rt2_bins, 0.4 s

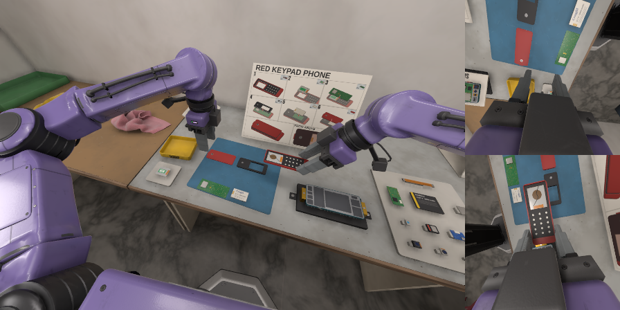R 450 -126 150, 9 50 -86, 99 -17 0, 47. L 480 163 150, 0 0 -100, -99 11 0, 45. Base. Head 11 48. Camera 127 15 504, 65 13 -74, 19 -98 0

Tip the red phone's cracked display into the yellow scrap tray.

0 128 115 131 127 128 129 153 128 128 128 128 128 128 134 128 128 128 128 128
